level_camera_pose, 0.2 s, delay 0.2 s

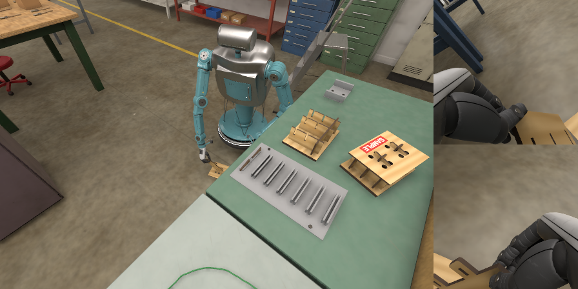R -97 1387 1071, 48 87 10, -43 33 -84, 1, tips 15 38 125, 21 53 125, 4 55 125. L 202 1319 1008, -15 99 7, 45 0 90, 0, tips 39 -57 116, 20 -43 123, 4 -44 120. Base. Camera 1587, -2 74 67, 100 2 0
R476847518548587510457533416001t500500500i500500500m500500500 L550830502485599507545500590000t500500500i500500500m500500500 B500500500

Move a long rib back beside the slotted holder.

R476845517549587509457533416000t506520492i499486494m501493498 Lt483483491i498517490
